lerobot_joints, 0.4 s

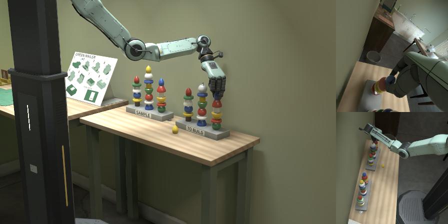R joints 35 37 61 -37 -93 82, 544 -467 207, 1 -1 -100, -50 -86 0, 12, tips 20 34 148, 21 76 150, 9 54 76, -13 52 68. Torso joints 777. Camera -1238 -1545 738, 76 59 -28, 61 -79 0
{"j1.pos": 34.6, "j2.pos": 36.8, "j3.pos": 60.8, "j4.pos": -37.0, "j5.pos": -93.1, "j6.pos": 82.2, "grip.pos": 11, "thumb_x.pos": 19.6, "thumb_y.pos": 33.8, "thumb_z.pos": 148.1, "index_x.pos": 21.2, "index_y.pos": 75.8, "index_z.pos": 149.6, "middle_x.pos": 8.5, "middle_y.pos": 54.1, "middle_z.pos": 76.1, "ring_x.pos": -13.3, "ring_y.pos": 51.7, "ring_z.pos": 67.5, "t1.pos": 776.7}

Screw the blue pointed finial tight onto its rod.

{"j1.pos": 34.6, "j2.pos": 36.2, "j3.pos": 61.8, "j4.pos": -36.8, "j5.pos": -92.3, "j6.pos": 80.0, "grip.pos": 11, "thumb_x.pos": 19.3, "thumb_y.pos": 32.4, "thumb_z.pos": 148.3, "index_x.pos": 21.9, "index_y.pos": 76.0, "index_z.pos": 149.7, "middle_x.pos": 8.5, "middle_y.pos": 54.2, "middle_z.pos": 76.0, "ring_x.pos": -13.3, "ring_y.pos": 51.8, "ring_z.pos": 67.6, "t1.pos": 776.7}
